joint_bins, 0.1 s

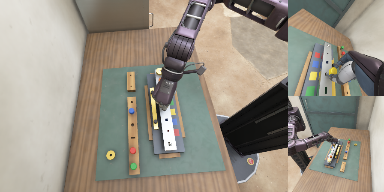R joints 85 91 -97 121 82 -44 2, 400 -312 110, -3 -2 -100, 87 49 -4, 9, tips 13 24 104, 13 53 105, 6 38 52, -8 35 48, -18 35 44. Torso joints 698. Base. Camera 574 -167 599, -24 -40 -89, -82 56 -3

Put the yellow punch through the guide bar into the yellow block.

127 128 127 127 127 130 127 0 128 128 128 128 128 128 128 128 128 128 128 128 128 128 128 128 128 128 128
